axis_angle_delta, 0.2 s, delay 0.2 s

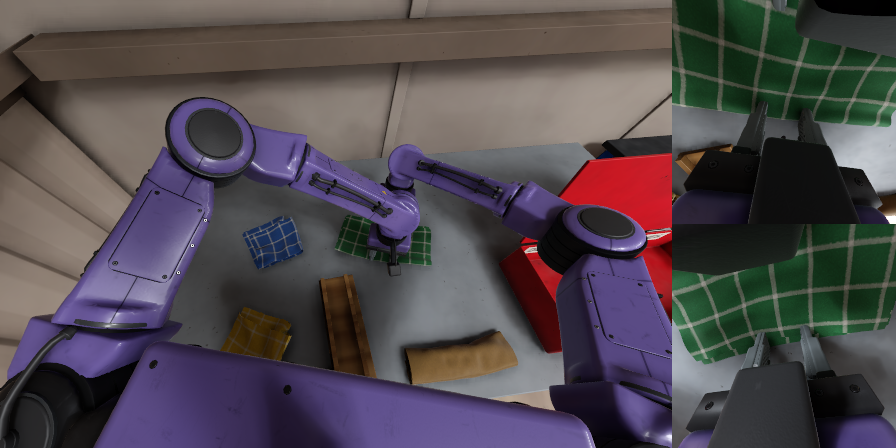R 540 -82 15, -13 1 -99, 8 100 0, 42. L 424 -68 14, 4 0 -100, -8 -100 0, 42. Base. Head 9 56. Camera 119 11 601, 55 8 -83, 15 -99 0

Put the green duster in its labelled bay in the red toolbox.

right position: -0.1 0.0 -0.3; rotation: -0.76 -0.61 0.22 0.1; gripper: 3.6
left position: 0.0 0.0 -0.1; rotation: 0.35 0.92 -0.19 0.1; gripper: 3.8
base: 0.0 0.0 0.0
head: 0.0 -0.1
